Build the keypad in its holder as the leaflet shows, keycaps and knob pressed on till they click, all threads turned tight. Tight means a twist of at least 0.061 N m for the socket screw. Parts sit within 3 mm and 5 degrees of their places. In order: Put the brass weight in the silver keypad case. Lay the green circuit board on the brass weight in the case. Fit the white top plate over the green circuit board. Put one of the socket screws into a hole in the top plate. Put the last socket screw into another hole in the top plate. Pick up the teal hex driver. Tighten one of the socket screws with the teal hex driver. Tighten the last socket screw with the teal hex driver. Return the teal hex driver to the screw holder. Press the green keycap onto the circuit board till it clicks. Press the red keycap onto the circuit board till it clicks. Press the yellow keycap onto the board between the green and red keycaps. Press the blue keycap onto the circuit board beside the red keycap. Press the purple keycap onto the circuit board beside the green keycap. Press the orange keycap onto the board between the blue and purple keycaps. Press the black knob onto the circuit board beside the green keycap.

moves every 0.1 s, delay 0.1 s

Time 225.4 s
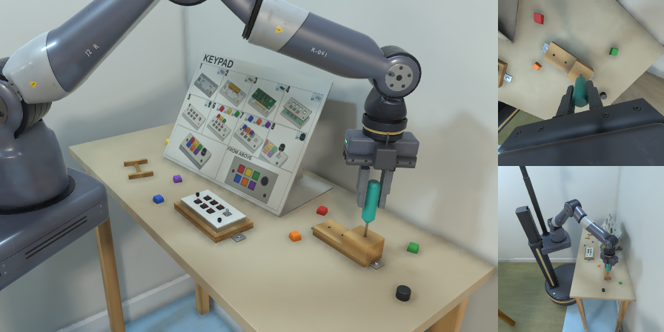C525 R555597421499600499600501496024e478505423

R478467505501486500500
R465476509501478500500
R453486512501471500500
R447494513501467500500
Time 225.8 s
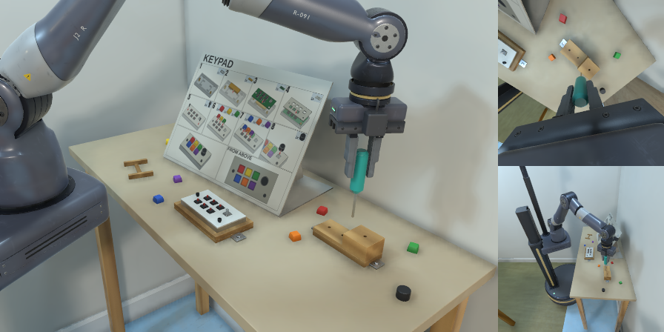C525 R546584423499600499599501516024e468493425

R445499513501466500500
R444502514500465501500
R445502514500465501500
R445501513501465500500
